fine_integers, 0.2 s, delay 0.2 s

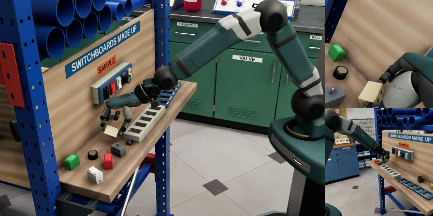R 700 -132 911, 35 6 -93, 86 -41 30, 22, tips 15 21 124, 15 70 125, 7 45 63. Base. Camera 910 936 1551, -30 -83 -47, -94 34 -1
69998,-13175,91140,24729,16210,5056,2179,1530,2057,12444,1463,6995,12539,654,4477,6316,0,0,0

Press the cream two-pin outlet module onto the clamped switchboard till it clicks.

70438,-13275,91187,22227,18247,2511,686,1716,4298,11932,1863,4899,11952,654,4479,6306,3,0,1
